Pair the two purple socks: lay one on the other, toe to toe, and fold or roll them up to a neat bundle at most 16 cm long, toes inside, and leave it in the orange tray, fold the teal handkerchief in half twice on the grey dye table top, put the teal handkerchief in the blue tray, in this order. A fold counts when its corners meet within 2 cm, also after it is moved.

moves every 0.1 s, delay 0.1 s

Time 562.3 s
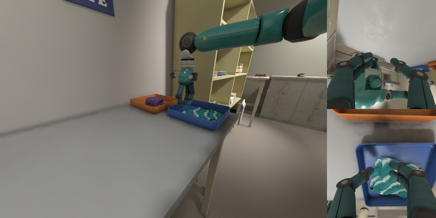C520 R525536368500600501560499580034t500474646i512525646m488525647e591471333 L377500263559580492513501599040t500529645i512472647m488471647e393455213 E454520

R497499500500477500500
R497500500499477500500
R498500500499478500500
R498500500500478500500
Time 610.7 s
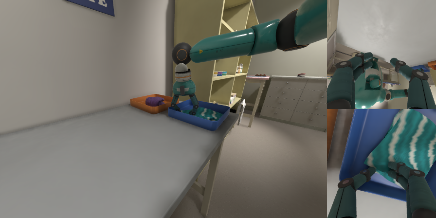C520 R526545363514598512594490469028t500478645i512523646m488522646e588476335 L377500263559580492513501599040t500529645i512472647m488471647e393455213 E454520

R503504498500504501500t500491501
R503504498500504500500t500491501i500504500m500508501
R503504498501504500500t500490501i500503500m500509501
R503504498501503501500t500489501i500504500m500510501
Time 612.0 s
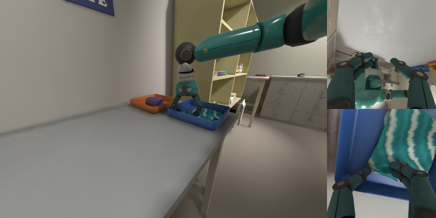C520 R528545361513598512591493460043t500469645i512527646m488531646e590473334 L377500263559580492513501599040t500529645i512472647m488471647e393455213 E454520

R500493500t500487501i500515501m500512501
R500485501t500495501i500506501m500504501
R500478502t500491500i500510500m500509500
R499475503499499500500t500487500i500513500m500513500
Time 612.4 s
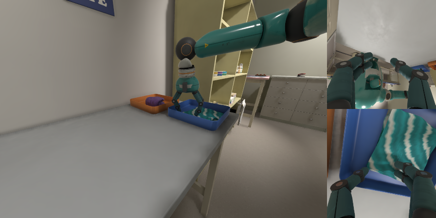C520 R528541361513598512591493460058t500462646i512537647m488537647e591471333 L377500263559580492513501599040t500529645i512472647m488471647e393455213 E454520

R498479505499495500500
R498485507499491500500
R497493508498487500500
R496499509497484501500
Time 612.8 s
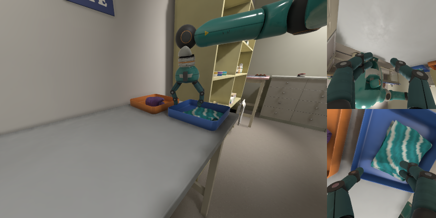C520 R527533364512599512595493469083t500449646i512549647m488549647e591466333 L377500263559580492513501599040t500529645i512472647m488471647e393455213 E454520

R496502510497483501500
R496501510497482500500
R495501510497482500500
R495501510497482501500
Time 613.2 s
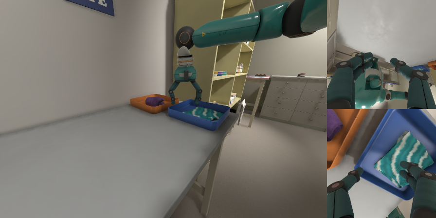C520 R525533369507599509600493498084t500449646i512549647m488550647e589469334 L377500263559580492513501599040t500529645i512472647m488471647e393455213 E454520

R495502510497482501500
R495502510497482501500
R496501510497482501500
R496501510497482501500
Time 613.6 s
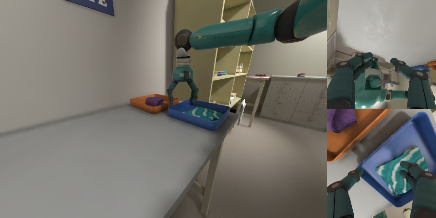C520 R523534372504600506597495523084t500449646i512549647m488550647e587471335 L377500263559580492513501599040t500529645i512472647m488471647e393455213 E454520

R496501510498482500500
R496501510498482500500
R495501510497483501500
R495501509497485501500
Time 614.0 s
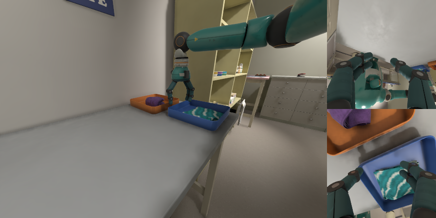C520 R521534377502600503588497548084t500449646i512549647m488550647e584474337 L377500263559580492513501599040t500529645i512472647m488471647e393455213 E454520

R497501507498488500500
R498501504499492500500
R499501502
hold
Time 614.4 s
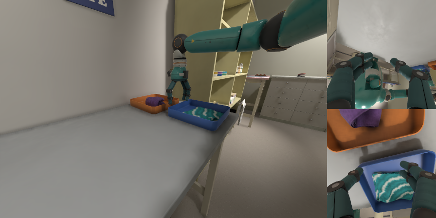C520 R519534379501600500579499561084t500449646i512549647m488550647e581476338 L377500263559580492513501599040t500529645i512472647m488471647e393455213 E454520

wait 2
R501499499499499499500t500507500i500496500m500496500
R501498498497499497500
R502497497493499495500t500505500i500496500m500496500
R503496495490498493500i500496500m500496500
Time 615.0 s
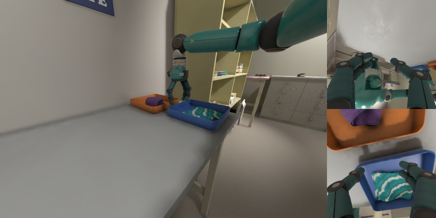C520 R520534379503600498579499562076t500454646i512547647m488547647e580476338 L377500263559580492513501599040t500529645i512472647m488471647e393455213 E454520

R503496494489498492500
R503497494489498491500t500496500i500500499m500500499
R502499495489498491500t500502500i500496500m500496500e478498507
R502502495489498491500t500502500i500499500m500499500e477495507
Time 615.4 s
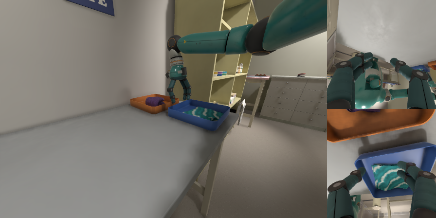C520 R521532376515597482577500564073t500454646i512544647m488544647e572478341 L377500263559580492513501599040t500529645i512472647m488471647e393455213 E454520

R502503495488499491500t500506500i500495500m500495500e476498505
R502504496489499491500t500501500i500501500m500501500e475500505
R502505496489499491500t500499500m500501500e475499504
R501505496490499492500e476495504
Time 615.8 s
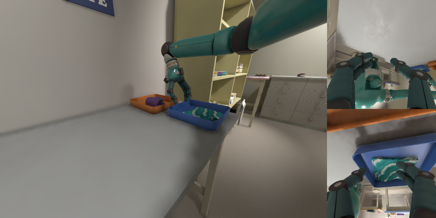C520 R522533374528590467575501566066t500458646i512541647m488541647e562477344 L377500263559581492513501599040t500529645i512472647m488471647e393455213 E454520

R500502497493499494500e481492503
R501502498495499496500
Re494497500
hold
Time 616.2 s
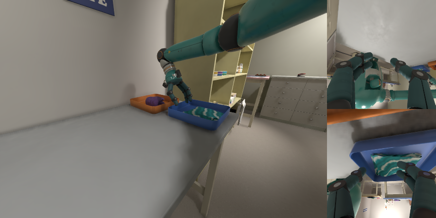C520 R523534372537582457575502567070t500456646i512543647m488543647e554475345 L377500263559580492513501599040t500529645i512472647m488471647e393455213 E454520

hold
hold
R501500500502499502500t500496500i500504500m500505500
R502500501504499503500t500489500i500512500m500512500e512491500
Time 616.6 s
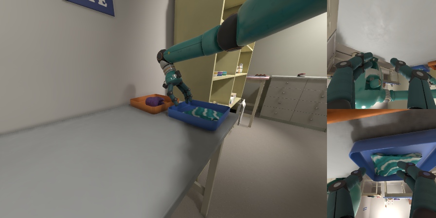C520 R523535372537582456574502567070t500456646i512543647m488543647e553475345 L377500263559580492513501599040t500529645i512472647m488471647e393455213 E454520

R504500501506498506500i500511500
R505499501508497508500
R506498502510497510500
R506500502511497510500
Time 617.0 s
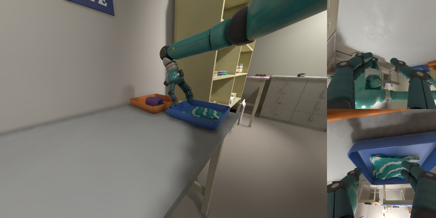C520 R525534373530590467572502570091t500446646i512554647m488554647e565468343 L377500263559580492513501599040t500529645i512472647m488471647e393455213 E454520

R506500502511497510500
R506499502510496510500
R507499501510496510500
R506500501510497511500
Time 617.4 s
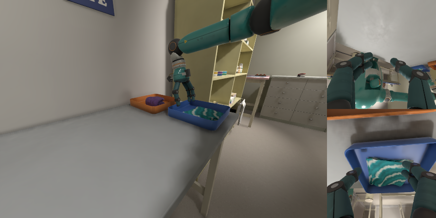C520 R527534374519596481568501573092t500445646i512554647m488554647e575464341 L377500263559580492513501599040t500529645i512472647m488471647e393455213 E454520

R506501502510497510500
R506502502510497509500
R505506501508497508500
R504511500505498506500
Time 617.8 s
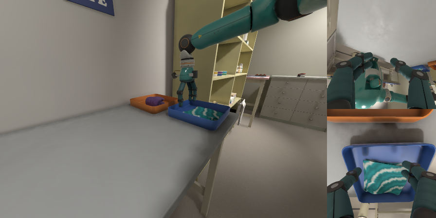C520 R529535375505600497564499577092t500445646i512554647m488554647e586457335 L377500263559580492513501599040t500529645i512472647m488471647e393455213 E454520

R503515500503499504500
R503515500503500502500
R502512500502500501500
R501508500501500501500
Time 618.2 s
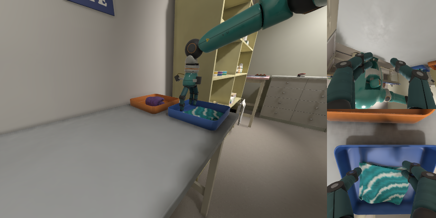C520 R531541375498600503563499578092t500445646i512554647m488554647e589455333 L377500263559580492513501599040t500529645i512472647m488471647e393455213 E454520

hold
R500502499
R500500500
R500500500
